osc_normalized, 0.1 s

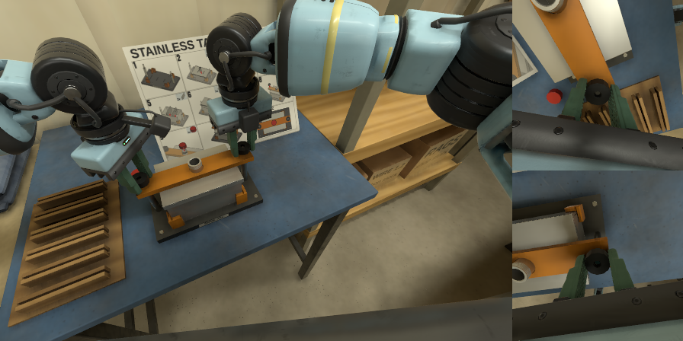R 534 -9 125, -1 0 -100, 40 -92 0, 30. L 462 195 124, 0 0 -100, -95 30 0, 30. Base. Head -5 50. Camera 179 -7 467, 64 -6 -77, -9 -100 0

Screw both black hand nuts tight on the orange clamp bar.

[0.000, 0.000, 0.000, 0.000, 0.000, -0.323, 1.00, 0.000, 0.003, 0.000, 0.000, 0.000, -0.321, 1.00, 0.000, 0.000, 0.000, 0.000, 0.000]
